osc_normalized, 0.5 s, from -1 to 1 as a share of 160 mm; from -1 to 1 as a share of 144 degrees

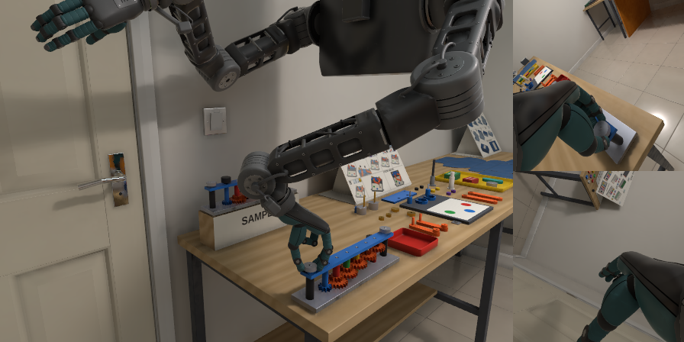R 744 -136 535, 53 -72 -44, 75 64 -15, 96, tips 15 -12 123, 21 106 124, 4 106 125, -13 107 122. L 412 130 91, 0 -1 -100, 91 -42 0, 22, tips 15 -28 124, 23 -65 125, 6 -64 125, -10 -41 59. Base. Camera 923 579 451, -62 -75 -23, -77 64 -2

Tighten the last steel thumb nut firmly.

[0.000, 0.000, 0.000, 0.000, 0.000, 0.000, -1.00, 0.000, 0.000, 0.000, 0.000, 0.000, 0.000, 0.000, 0.000, 0.000, 0.000, 0.000, 0.000, 0.001, -0.003, 0.007, -0.001, 0.000, -0.098, 0.37, -0.003, 0.092, 0.017, 0.004, -0.061, 0.014, 0.000, -0.048, 0.010, 0.000, 0.006, 0.007, 0.000, 0.000, 0.000]
